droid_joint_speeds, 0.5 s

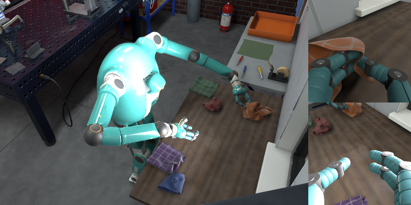R joints 55 92 -60 126 100 -19 73, 440 -192 996, 47 67 -57, 82 -57 1, 30, tips 0 -24 146, 12 23 147, -12 23 147. L joints 48 44 -38 48 136 -45 -2, 655 257 840, 59 -72 -37, -78 -62 -3, 0, tips 0 3 142, 12 -6 144, -12 -6 144. Torso joints 485. Base. Camera 674 -1058 2078, -33 63 -70, 91 42 -4

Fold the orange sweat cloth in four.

[0.00, 0.00, 0.00, 0.00, 0.00, 0.00, 0.00, 0.76, 0.000, 0.000, 0.000, 0.000, 0.000, 0.000, 0.000, 0.000, 0.000, 0.08, 0.33, -0.21, 0.53, -0.21, 0.25, 0.52, 1.00, 0.000, 0.000, 0.000, 0.000, 0.000, 0.000, 0.000, 0.000, 0.000, -0.001, 0.000, 0.000, 0.000]
